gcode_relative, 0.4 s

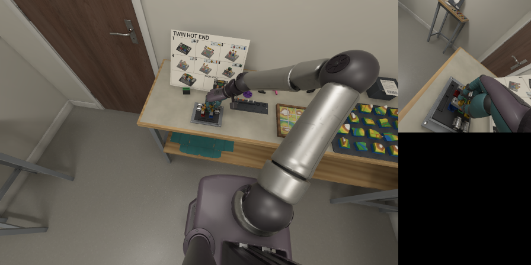R 521 168 86, 0 4 -100, 7 100 4, 0, tips 5 37 125, 25 55 126, 6 44 74, -10 41 66, -21 39 59. Base. Camera 6 163 791, 46 7 -88, 14 -99 0

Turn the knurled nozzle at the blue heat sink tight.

G91 G1 X0.0 Y0.2 Z-0.5
M100 (thumb) 4.4 -2.2 -2.0
M100 (index) -5.1 2.8 -0.5
